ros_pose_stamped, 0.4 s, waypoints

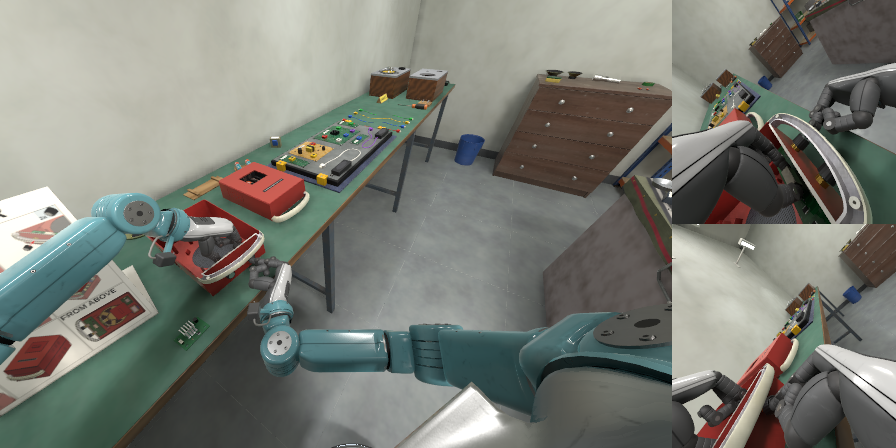R 577 -31 44, 90 44 1, 44 -89 -7, 0, tips 21 43 81, 18 42 122, 6 44 75. L 620 21 50, 1 1 -100, -37 93 0, 9, tips 16 -30 124, 15 -63 124, 6 -45 62. Base. Head -29 43. Camera 180 -41 484, 64 -35 -68, -48 -88 0
right_pose: {position: {x: 0.5773, y: -0.0311, z: 0.0443}, orientation: {x: -0.692, y: -0.137, z: -0.685, w: 0.185}}
right_gripper: {position: 0.0000}
right_thumb: {thumb_x: 0.0206, thumb_y: 0.0430, thumb_z: 0.0806}
right_index: {index_x: 0.0183, index_y: 0.0418, index_z: 0.1223}
right_middle: {middle_x: 0.0057, middle_y: 0.0438, middle_z: 0.0746}
left_pose: {position: {x: 0.6200, y: 0.0215, z: 0.0501}, orientation: {x: -0.189, y: 0.982, z: 0.002, w: 0.008}}
left_gripper: {position: 0.0094}
left_thumb: {thumb_x: 0.0155, thumb_y: -0.0295, thumb_z: 0.1237}
left_index: {index_x: 0.0153, index_y: -0.0631, index_z: 0.1242}
left_middle: {middle_x: 0.0065, middle_y: -0.0447, middle_z: 0.0622}
base: {forward: 0.0000, left: 0.0000, turn_left: 0.000}
head: {pan: -0.499, tilt: 0.751}

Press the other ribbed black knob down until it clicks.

right_pose: {position: {x: 0.5897, y: -0.0242, z: 0.0422}, orientation: {x: -0.694, y: -0.139, z: -0.681, w: 0.187}}
right_thumb: {thumb_x: 0.0215, thumb_y: 0.0446, thumb_z: 0.0808}
right_index: {index_x: 0.0166, index_y: 0.0519, index_z: 0.1258}
right_middle: {middle_x: 0.0057, middle_y: 0.0438, middle_z: 0.0745}
left_pose: {position: {x: 0.6177, y: 0.0208, z: 0.0291}, orientation: {x: -0.185, y: 0.983, z: 0.002, w: 0.001}}
left_gripper: {position: 0.0000}
left_thumb: {thumb_x: 0.0215, thumb_y: -0.0748, thumb_z: 0.0990}
left_index: {index_x: 0.0243, index_y: -0.0222, index_z: 0.0994}
left_middle: {middle_x: 0.0065, middle_y: -0.0448, middle_z: 0.0622}
base: {forward: 0.0001, left: 0.0000, turn_left: 0.000}
